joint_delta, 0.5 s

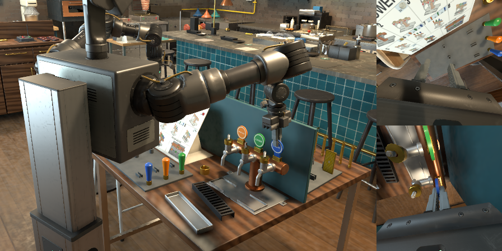R joints 113 41 -128 93 -67 9 67, 570 -394 249, 8 -9 -99, 95 -30 11, 5. L joints 113 23 -121 78 -74 25 -97, 611 260 312, 0 0 -100, -86 -51 0, 44. Torso joints 806. Base. Camera -696 -880 817, 76 54 -36, 59 -81 2

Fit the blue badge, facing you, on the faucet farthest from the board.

R491498500462502541468495 B500500500
